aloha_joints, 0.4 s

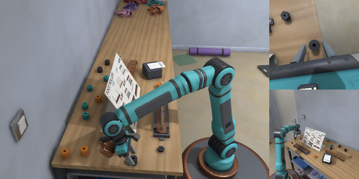R joints -47 13 94 11 95 28, 462 499 892, -39 -13 -91, -31 95 0, 56. Base. Camera 164 1198 1824, 31 -75 -58, -92 -38 0
[-0.825, 0.222, 1.632, 0.199, 1.653, 0.492, 0.51, 0.000, 0.000, 0.000]

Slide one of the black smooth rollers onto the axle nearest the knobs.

[-0.824, 0.223, 1.644, 0.198, 1.638, 0.489, 0.51, 0.000, 0.000, 0.000]
